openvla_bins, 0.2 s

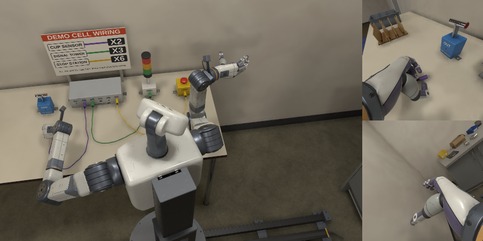R 232 -286 1615, 29 -69 67, 96 22 -19, 96, tips 15 -12 123, 21 106 124, 4 106 125, -13 107 122, -28 104 102. L -663 50 1928, 1 15 99, 100 4 -2, 18, tips 17 -24 106, 17 -70 107, 7 -44 74, -10 -41 66, -21 -39 60. Base. Camera 1647, 1 -58 -81

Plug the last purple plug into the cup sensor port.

128 128 128 128 128 128 255 128 128 128 128 128 128 128 128 128 128 128 128 128 128 128 120 135 139 128 128 128 38 128 127 128 128 129 128 128 128 128 128 128 128 128 128 128 128 128 128
